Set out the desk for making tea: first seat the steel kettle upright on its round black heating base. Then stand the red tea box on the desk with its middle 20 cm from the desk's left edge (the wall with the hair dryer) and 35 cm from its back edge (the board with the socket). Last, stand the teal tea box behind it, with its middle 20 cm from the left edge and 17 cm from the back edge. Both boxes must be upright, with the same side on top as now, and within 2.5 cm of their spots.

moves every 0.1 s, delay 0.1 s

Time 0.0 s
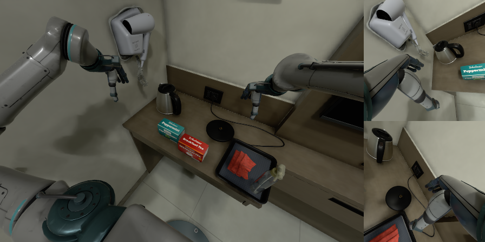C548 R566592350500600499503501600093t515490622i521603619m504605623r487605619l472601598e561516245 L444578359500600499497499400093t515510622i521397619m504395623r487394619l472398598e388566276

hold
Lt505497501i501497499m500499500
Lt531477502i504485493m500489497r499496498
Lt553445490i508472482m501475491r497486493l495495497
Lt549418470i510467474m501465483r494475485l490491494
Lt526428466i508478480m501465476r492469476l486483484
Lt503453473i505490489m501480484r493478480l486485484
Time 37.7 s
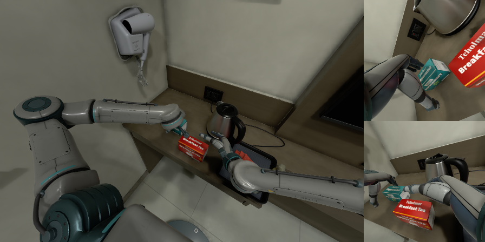C548 R527629330432559543554500584079t549518624i522609617m504615620r486618613l467611591e608558248 L492631362466591522446500416093t515510622i521396619m504395623r488394619l471398598e410567313

Rt481481496r501491504l503494504
Rt492494497l502496503 Lt500499500i500501500m500502500r500501500l500501500
L501500507500501500500t500497501i500502501r500504500l500503502
Rt497501499i500499500m500498499r500499500l501498501 L503500519500502500500t500491502i500504502m500503501
R499507501t499505500i500496502m500495500r500494500l501496502 L505503528500503500500t500497500i500501500
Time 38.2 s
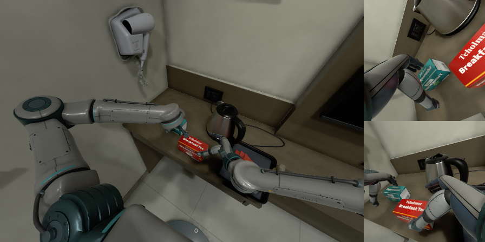C548 R527629330432559543554500584093t516490622i521603619m504605623r488606619l471602598e608558248 L492631364466591522446500416093t515508622i521397619m504396623r488397619l471400599e411567314

R496518503t499506500 L505507533500503500500t500493501i500503501m500503501r500503500l501502501e509501508
R493527505t500505500m500494500r500495500 L502516527500503500500t500500499i500504502m500504500r500504500l501503501e507507507
R492531505t500504500i500497501r500497500 L498528515t500499499e504509505
R493529504t500503500i500499500m500499500l500498501 L496530505t500500499m500503500e502507503
R494523503t500509501i500495501m500498500 L496525501m500499500
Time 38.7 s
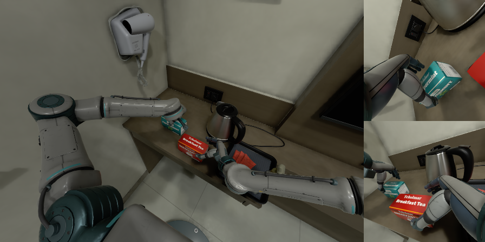C548 R524641332432559543553500585086t515497622i521598621m505598623r488599619l472598600e605568255 L493640376467591523442499418086t515503622i521403621m504401623r488402619l472404601e415570317

R496514502t500503500i500499500r500499500l500498501 L498516500t500493501i500505501m500502500
R499506500t500508501i500496501m500496500 L499507500t500497500i500502500m500500499r500505500l500503502
Rt500496499i500501500m499500500l500498501 Lt500492501i500504501m500502500
Rt500498499i500497501m499499500r500499500l500503499 L500500500t500485500i500508502m500506500r500503500l500502501
Rt500501499i500503499m500495500r500495500l500502499 Lt500487499r500506500l500505502
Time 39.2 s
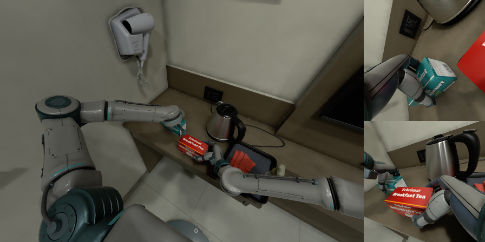C548 R523646332432559543553500585078t515502622i521596621m504596623r488597619l472596601e604571257 L492646376467591524442500418077t515496623i521406622m504402623r488406619l472407603e416570318

Rt500503500m500495500l500501500 Lt500489499i500508501m500506500
Rt500504500m500495500r500495500 Lt501489499
Rt500503500i500504499m500495500r500495500 Lt502487499i500507501m500504500r500504500l500503501
Rt500503500i500505499m500495500r500495500l500497501 Lt502486499i499507501m500504500r500504500l500503501
Rm500495500r500495500l500497502 Li499509501m500504500r500504500l500503501
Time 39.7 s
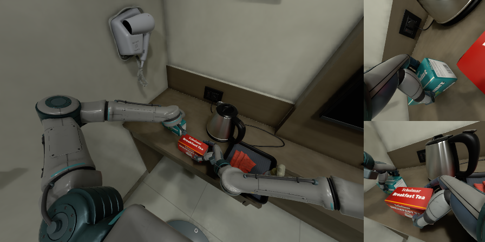C548 R523646332432559543553500584074t515505622i521600620m504589623r488590619l472597601e604571257 L492646376467591524442500418065t515491623i521411623m504410623r488412619l472412605e416570318

Rt500502500m500495500r500495500 Lt502486498
Rt500498500m500495500r500495500l500500501
Rm500499500r500501500l500497501
Rt500505500i500497501r500504500l500495502 Lt502484498i500506500
Rt500512500i500494502m500498500
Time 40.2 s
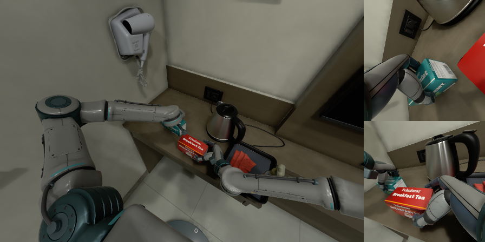C548 R523646332432559543553500584074t515504622i521602619m504584623r488585619l472593603e604571257 L492646377467591524442500418064t515492622i521413623m504413623r488415619l472414605e416570318

Rt500516499i500492502m500496499
R500493501t500513499m500494499 L500493500
R500481501t500512499i500495501m500490499r500499500l500499501 L500481500
R500475500t501513498i500495501m501485498r500495500l500496501e504484492 L500475500
R499476499t501514498e504485492 L500475499
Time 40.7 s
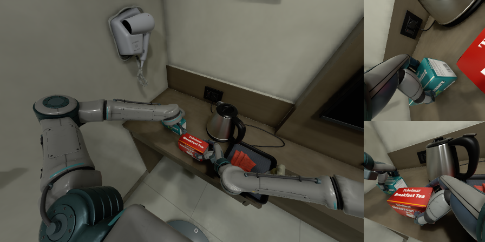C548 R523641333432559543554500584064t515511622i521594622m503586623r488588619l472589604e605566255 L492641376467591524442500418062t516490622i521413623m504413623r488413619l472414605e414569316

R499483499e500489496 L501483499
R500493500t500516498 L500493500
Lt500487499i500506501
hold
hold
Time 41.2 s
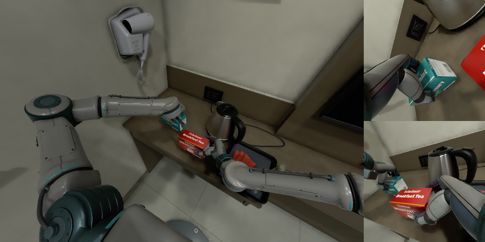C548 R523635332432559543553500584063t516510622i521592622m503585623r488585619l472585605e605563254 L492635376467591523442500419063t516491622i521413623m504413623r488414619l472414605e414568316

R495499504501500501500 L501499507
R488500512 L502500519500499500500
R478502522501499501500 L502501533500498500500
R471502530502499502500 L503501545500498500500
R466502534503499503500 L503500551500498500500t499485498
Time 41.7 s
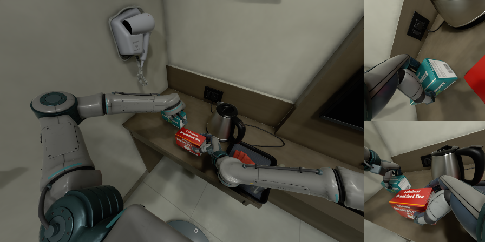C548 R516636339431557543553500585063t516510622i521592622m503585623r488585619l472585605e598566262 L493636387466591523444500417063t516491622i521413623m504413623r488414619l472414605e420566320

R464501535503499503500 L504499553500498500500e529502516
R464501535502499502500i499499500r500498500 L504500552500498500500
R464502536502500502500 L503500549500498500500
R464502536503500503500 L502500540501498500500
R465502535503499503500e465522517 L502499528
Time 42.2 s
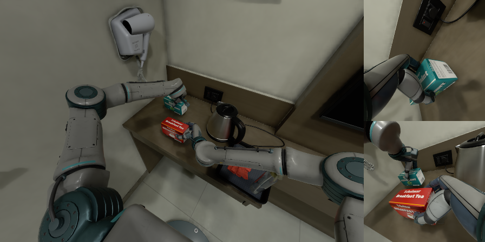C548 R496637359427552544551499586063t516510622i521591622m503585623r488584619l472585605e579574276 L495636414465592520447498415063t515491622i521413623m504413623r488414619l472414605e437568328

R465502535503499502500 L501499516
R466503534503499502500 L500499506500500500500
R471507528
R480514520502500501500
R489519512 L500499499501500500500
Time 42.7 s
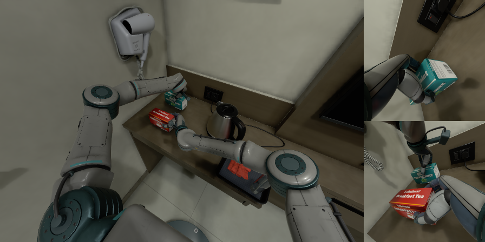C548 R479640376425548545549497587063t516510622i521591622m503585623r488584619l472585605e560586281 L495636420465592520448498415063t515491622i521413623m504413623r488414619l472414605e441569329

R496519505t500515498m501488498l501498501 L501499499t501486499i500505501
R499514501t500507499i500500501m501494499r500499500l500500501
R500506500t500499500m500501500r500501500
Rt499498500i500502500m499503500r500503500l499504499
Rt499496500i500503499m499505500r500505500l500503499
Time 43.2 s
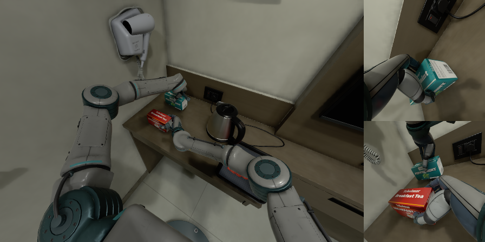C548 R476646379424547546550496587066t517508622i521594622m504585623r488585619l472585606e556591281 L495636420465591520448499415063t515491623i521413623m504413623r488414619l472414605e440569329

Rt499491500i500506498m500511500r500511500l500509496
Rt498490500i500504499m500509500l500507497
Rt499493500i499501500
Rt500498500i500498501l501501500
Rt500501500i500497501
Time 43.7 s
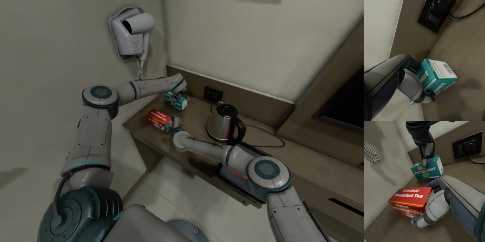C548 R476647379424547545550496587084t515498622i521599621m504596623r488596620l472594602e556591281 L495636420465591520448499415063t515491623i521413623m504413623r488414619l472414605e440569329

Rl500501500
Rl500502499
Ri500499500
Rt500498500i500501500m500502500r500502500l500502499
R504495497t500495500i500504499m500505500r500505500l500504498 L501506500499499501500
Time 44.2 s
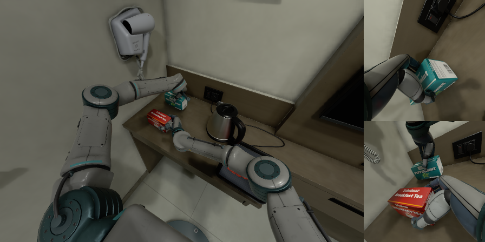C548 R476647379424547546550496587082t515499622i521596621m504596623r488596620l472595602e556591281 L495636420465591520448499415063t515491623i521413623m504413623r488414619l472414605e440569329

R510488494r500505500 L502516500498498502500
R518480489e528483498 L503522500498497503500
R524474483 L503521500499497503500
R527472476 L502514499
R527473470 L501505499
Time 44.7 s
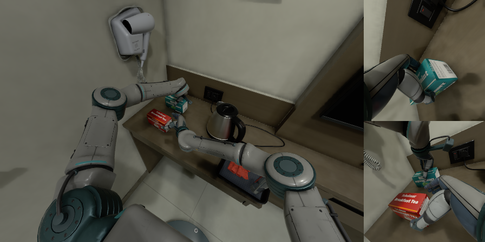C548 R485637373425547546550496586091t515494622i521600620m503601623r488602620l472599600e571580279 L496645420461590516452495413063t515491623i521413623m504413623r488414619l472414605e446572330

R525477468 L500501499500500500500t502485499
R523480469 Lt502486499
R517487479 L500502500t501493500i500502500r500501500
R508495491 Lt500501500i500499500m500499500r500499500
Lt500502500i500498500m500497500r500498500l500498499
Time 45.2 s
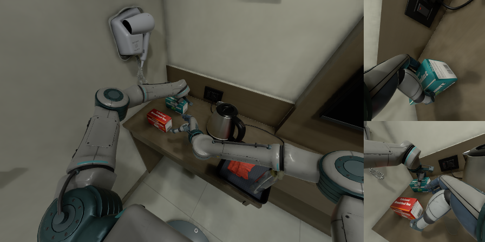C548 R496627359425547546550496586091t515494622i521600620m503601623r488602620l472599600e585570273 L496645420460590516452495413064t514492623i521412623m504413623r488413619l472414605e446573331

Lt500504500i500496499m500495500r500496500l500496499
Lt501509499i500492498m500492500r500491500l500491496
R500500500 Li500491498
Lt501505499
Lt500501500i499500500
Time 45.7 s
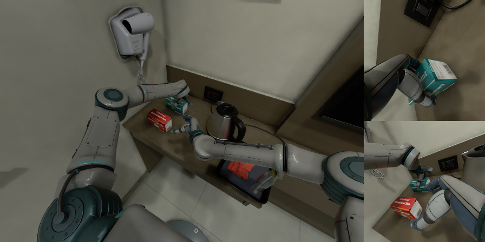C548 R497627359424547546550496587091t515494622i521600620m503601623r488602620l472599600e585570273 L496646420460590516452495413082t515501622i521403621m504405623r488404619l472406602e446573331

Li500502501
hold
hold
L503490499t500505500i500496499m500495500r500495500l500496498
L506478497
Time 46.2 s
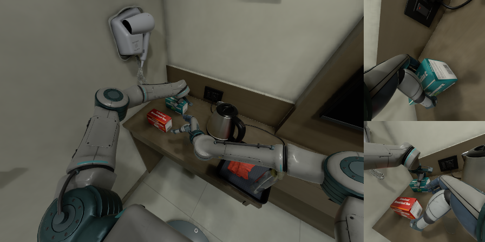C548 R497627359424547546550496587091t515494622i521600620m503601623r488602620l472599600e585570273 L496645420460590516452495413082t515501622i521404621m504404623r488404619l472405602e446572330

L509467493
L508461488
L504463480
L498469475e479483492
L496478478e481490493
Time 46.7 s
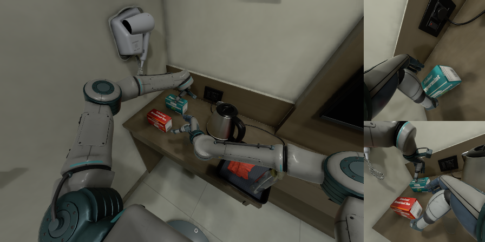C548 R497627359424547545550496587091t515494622i521600620m503601623r488602620l472599600e585570273 L499627413461590517452495413091t515506622i521400620m504400623r488399619l472401600e440562328

L497487484
R500500500 L499494492
hold
L500500500
hold
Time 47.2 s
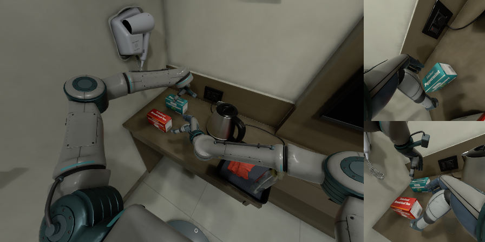C548 R497627358424547546550496587091t515494622i521600620m503601623r488602620l472599600e585570273 L498622407460590516452495413091t515506622i521400620m504400623r488399619l472401600e436560326

hold
hold
hold
hold
hold
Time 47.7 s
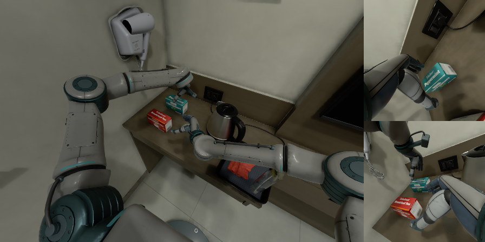C548 R497627358424547546550496587091t515494622i521600620m503601623r488602620l472599600e585570273 L498622407460590516452495413091t515506622i521400620m504400623r488399619l472401600e436560326

hold
hold
hold
hold
hold
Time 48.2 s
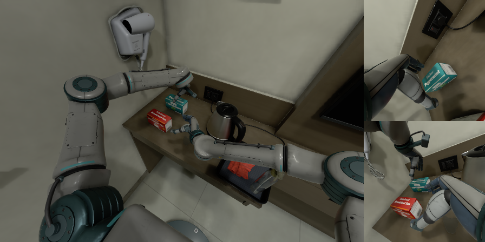C548 R496627358424547546550496587091t515494622i521600620m503601623r488602620l472599600e585570273 L498622407460590516452495413091t515506622i521400620m504400623r488399619l472401600e436560326

hold
hold
hold
hold
hold
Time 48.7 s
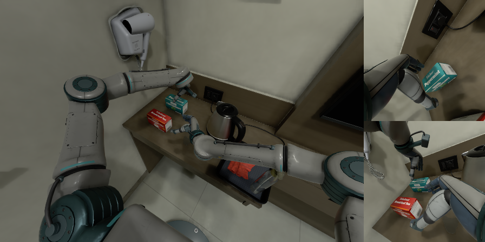C548 R497627358424547546550496587091t515494622i521600620m503601623r488602620l472599600e585570273 L498622407460590516452495413091t515506622i521400620m504400623r488399619l472401600e436560326

done
